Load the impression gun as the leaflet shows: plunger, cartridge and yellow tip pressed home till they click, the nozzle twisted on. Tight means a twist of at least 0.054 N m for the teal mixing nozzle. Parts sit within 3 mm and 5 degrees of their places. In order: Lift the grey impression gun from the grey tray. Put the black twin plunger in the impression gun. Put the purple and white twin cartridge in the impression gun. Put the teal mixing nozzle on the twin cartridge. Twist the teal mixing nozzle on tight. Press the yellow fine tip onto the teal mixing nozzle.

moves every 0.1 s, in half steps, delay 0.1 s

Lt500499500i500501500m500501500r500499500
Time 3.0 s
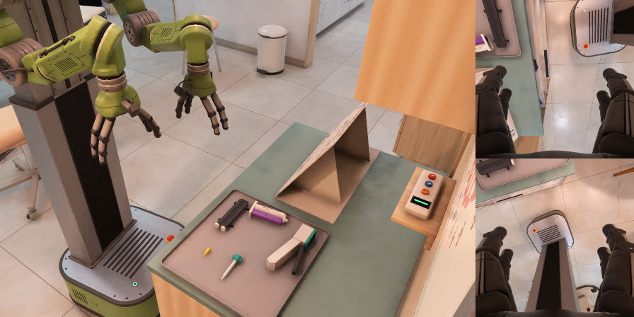C538 R433641448503600500426502432126t518426647i518574647m482574647r482426647e368606482 L474658498501600497422503562126t518574647i518426647m482426647r482574647e426613559

R518498491t500506500i500494500m500494500r500506500 L506496498500514500500t500494500i500506500m500506500r500494500
R547498476t500512500i500489500m500489500r500511500e551506472 L518494491500534498500t500488500i500512500m500512500r500488500
R567498465t500511500i500489500m500489500r500511500e567510463 L527492487500548496500t500489500i500511500m500511500r500489500
R570500461498502496500t500509499i500490499m500490499r500510499 L531492485500554496500t500491500i500511500m500511500r500489500
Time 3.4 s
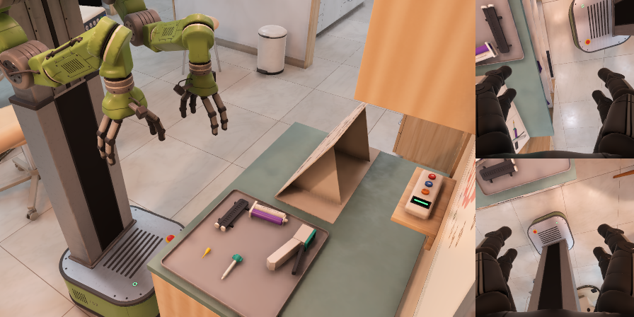C538 R439641445503600500426502432113t518435647i518565647m482565647r482435647e373606479 L476657497501600497433503574113t518564647i518436647m482436647r482564647e427612558

R560498459496506492500t500506500i500489500m500489500r500511500 L533490485500554496500t500494500i500511500m500511500r500489500
R548494458494510488500t500505500i500489500m500489500r500511500 L529492487502552496500t500495500i500511500m500511500r500489500
R532492457491516482500t500505500i500488500m500488500r500512500e523522485 L527490487500552496500t500495500i500511500m500511500r500489500
R518490453489520478500t500507500i500489500m500489500r500511500 L525490487500554496500t500493500i500510500m500510500r500490500
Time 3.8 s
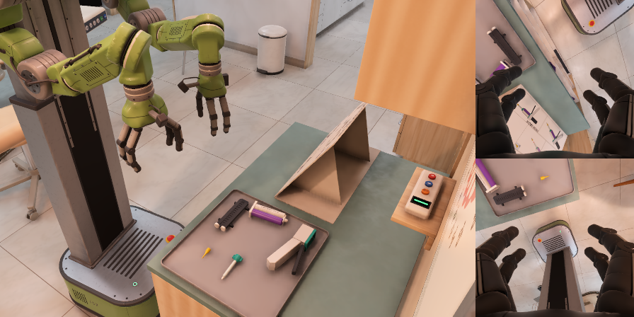C538 R452641435508600497423504436092t518444647i518552647m482552647r482448647e385609472 L483656494502600497466504594091t518556647i518449647m482449647r482551647e431609553

R512490453487524475500t500508500i500489500m500489500r500511500 L525490487500554496500t500492500i500504500m500504500r500496500
R510488452487526473500t500508500i500488500m500488500r500512500e490528500 L527488487500552494500t500492500i500504500m500504500r500496500
R510490452487526473500t500509500i500490500m500490500r500510500e490508504 L529490487502552494500t500501500i500506500m500506500r500494500e521498481
R508490452487526475500t500509500i500495500m500495500r500505500 L529492487502552496500t500490500i500522497m500522497r500478497
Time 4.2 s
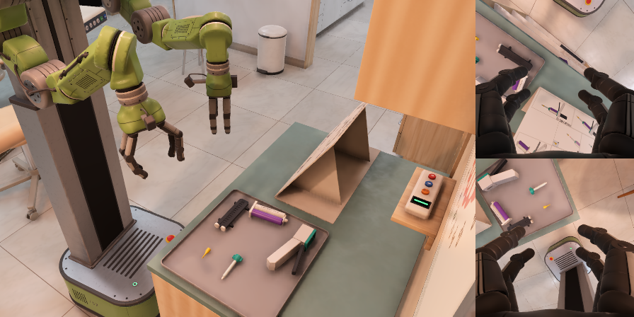C538 R455639425523596486415514450068t518454647i518538647m482538647r482462647e385615471 L489654491504600496505504600075t518547647i518456647m482456647r482544647e435606550

R508490452485526475500t500509500i500497500m500497500r500503500 L530492489502552496500t500498500i500500499m500500499r500500499
R510490452485526473500t500501500i500497500m500497500r500503500 L529490487500554496500t500497499i500494500m500494500r500506500
R508492454487526473500t500508499i500484497m500484497r500516497 L527490487502554496500
R508490454487524475500t500503500i500499500m500499500r500501500 L527490487502552496500
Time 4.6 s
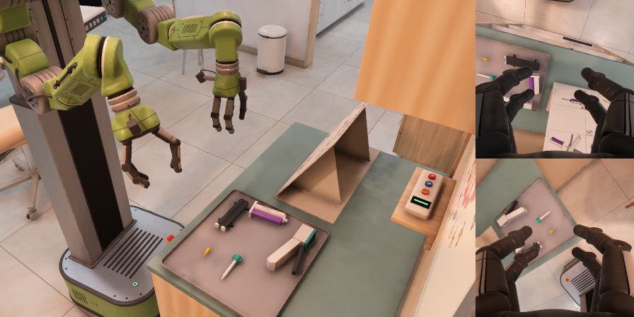C538 R458637414537588472410526465055t518462647i518532647m482532647r482468647e383620472 L496652488505600496543502590067t518543647i518460646m482460646r482540646e440605546

R508490452485526475500i500501500m500501500r500499500 L529490487502552494500
R510492454485526475500t500501500i500507501m500507501r500493501 L529490487502552494500
R510490454485526475500 L529490487502552494500
R510490454487526475500 L528490489502552496500
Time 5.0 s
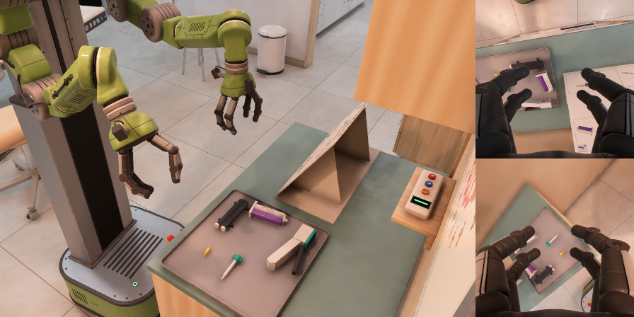C538 R461635403545577456411540478049t518466647i518531646m482531646r482469646e381625473 L502650484507600496573498568070t518543646i518458646m482458646r482542646e444602542

R510490452487526473500 L528490489502554496500
R510492452485526473500i500501500m500501500r500499500 L529490487504554496500
R510492454485526475500 L529490487504552494500
R510492454485524475500 L529490487504552494500
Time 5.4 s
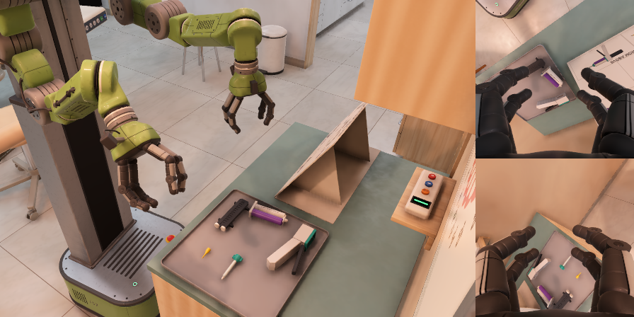C538 R463633392549564440417555491050t518467646i518533647m482533647r482467647e381629474 L508649481507600496594494534070t518543646i518458646m482458646r482542646e449598538

R510492454485524475500 L527490487504552494500
R510490454485526475500 L527490487502552496500
R512490453487526475500 L527490487502554496500
R512492453487526475500 L530490489504554494500
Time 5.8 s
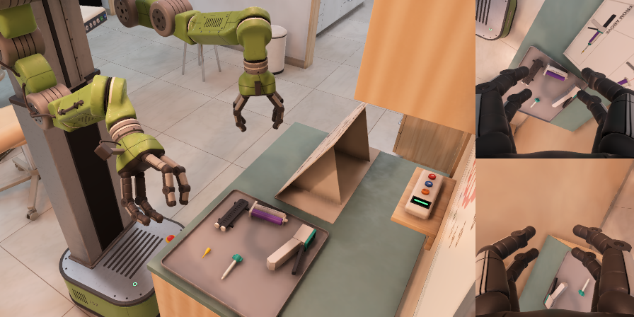C538 R466631381547548426428569499050t518467646i518533647m482533647r482467647e382632473 L515647478509600495600491497070t518543646i518458646m482458646r482542646e453595535

R512492451485526475500 L530490489504552494500
R512492451485526475500 L528490489504552496500
R509492466489520480500 L520492491502540496500
L510496498
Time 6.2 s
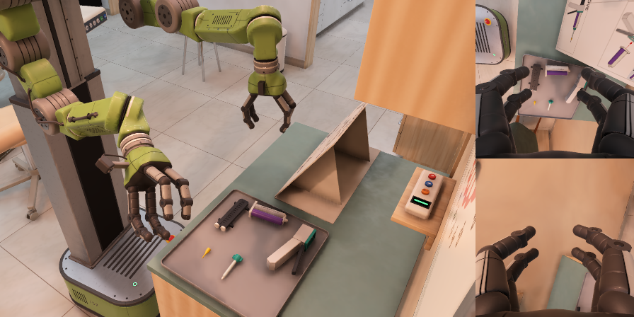C538 R468629370540533414442581504050t518467646i518533647m482533647r482467647e386633470 L521645475510599495591489459070t518543646i518458646m482458646r482542646e458591531

L500498502
R496498504
hold
L498498502500500500500
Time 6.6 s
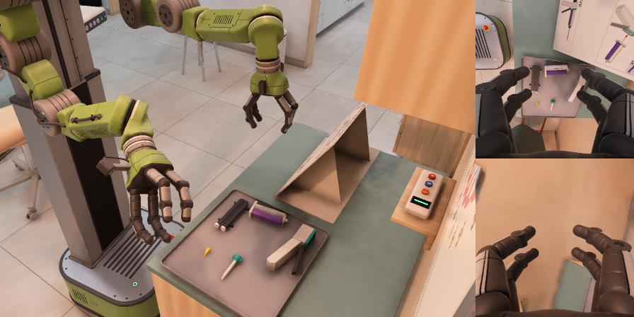C538 R469629369538531413443582504050t518467646i518533647m482533647r482467647e387634469 L522645475511599494589488456070t518543646i518458646m482458646r482542646e458591531

hold
R500492498496500500500
R498474494486500499500
R496448488474502497500
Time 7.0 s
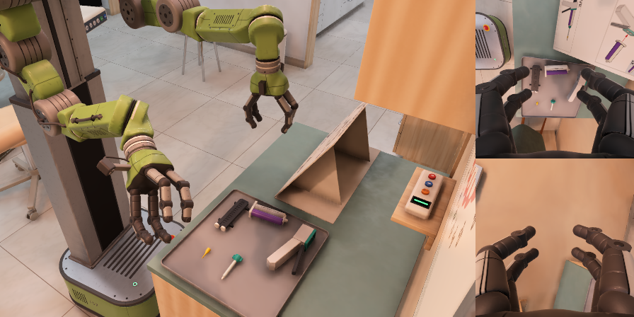C538 R469628368538529412443582503050t518467646i518533647m482533647r482467647e387634469 L522645475511599495589488456070t518543646i518458646m482458646r482542646e459590531

R497424486462502496500
R504402492452498496500
R512388503442492498500e502498500
R523378523434486503500e500496500
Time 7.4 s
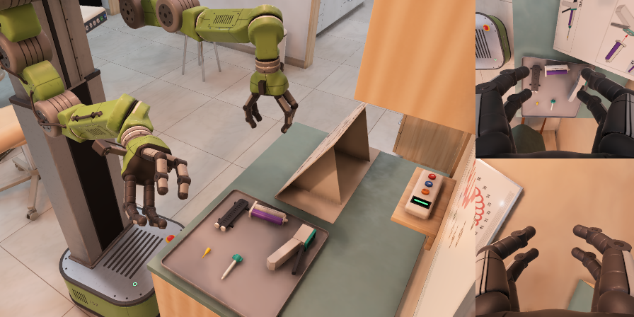C538 R469610366539502408445581478050t518467646i518533647m482533647r482467647e387634469 L522645475511599495589488456070t518543646i518458646m482458646r482542646e458590531

R538382544430480507500e500498500
R553396568430472513500
R568420585435466521500
R576450595441462528500
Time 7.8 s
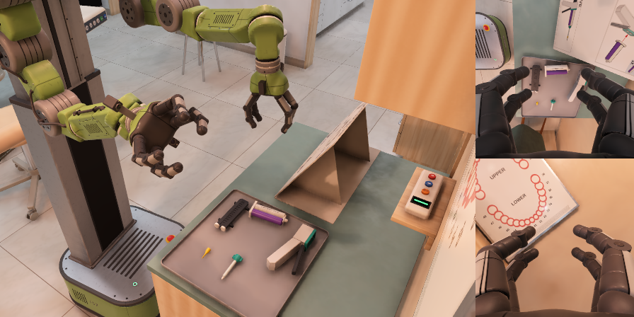C538 R479586376554464424448556436050t518467646i518533647m482533647r482467647e387634469 L522645475511599495589488456070t518543646i518458646m482458646r482542646e458590531

R578484597448460538500
R574516591456462544500e496486500
R563542581466466545500e502506496 Le502500498
R553560564474472547500e504510496
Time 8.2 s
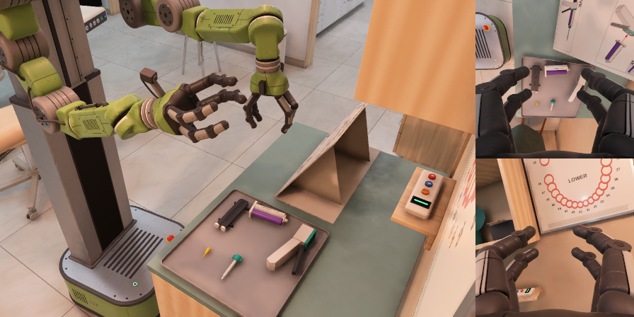C538 R496585396581462455458516411050t518467646i518533647m482533647r482467647e386632470 L522645475511599495589488456070t518543646i518458646m482458646r482542646e458590531

R538562546482480545500e502502496
R525556531488486537500e502498498
R513546519491490526500e502500498
R504526512495494516500e502500496
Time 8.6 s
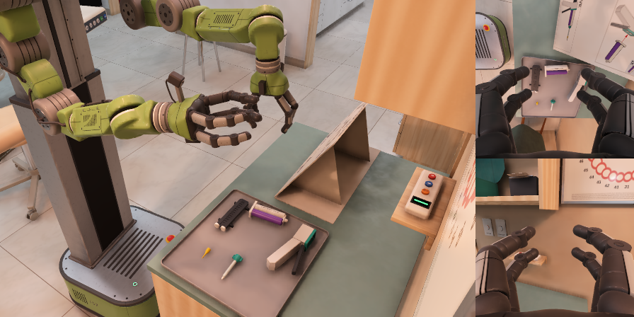C538 R504598405594482470469494405050t518467646i518533647m482533647r482467647e387633469 L522645475511599495589488456070t518543646i518458646m482458646r482542646e458590531

R500508506e502500498
Re502498498
hold
hold
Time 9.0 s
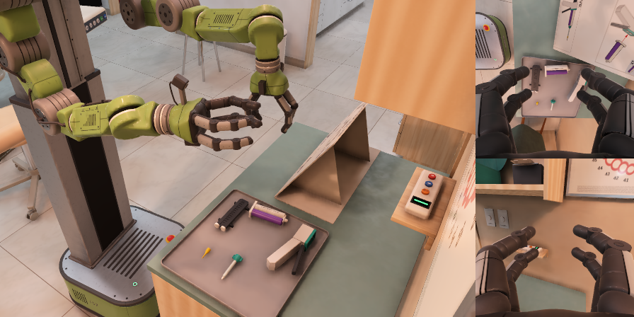C538 R504601406595486472471491405050t518467646i518533647m482533647r482467647e387633469 L522645475511599495589488456070t518543646i518458646m482458646r482542646e458590531

R498500502
hold
B503498499
B511494494
B522487488
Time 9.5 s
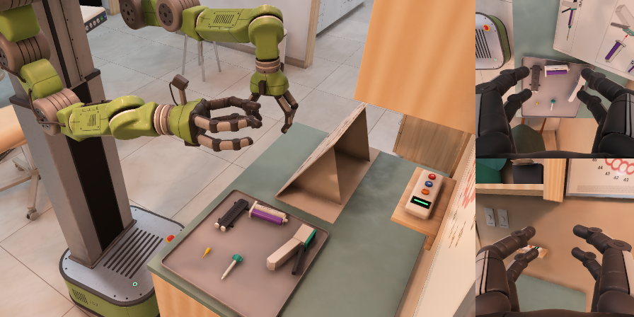C538 R504601406595486472471491405050t518467646i518533647m482533647r482467647e387633469 L522645475511599494589488456070t518543646i518458646m482458646r482542646e459590530

B533481482
R505506488502500502500 B541476478
B546473476
B547472475
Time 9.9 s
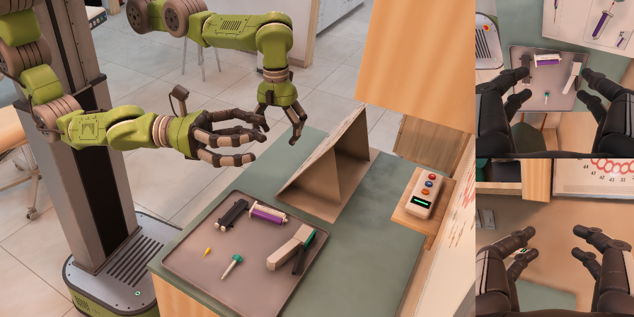C538 R506600389594487467466491406050t518467646i518533647m482533647r482467647e392633457 L527645457511599494587488452070t518543646i518458646m482458646r482542646e467590515

B544473476
B538477479
B530482484
B519489490
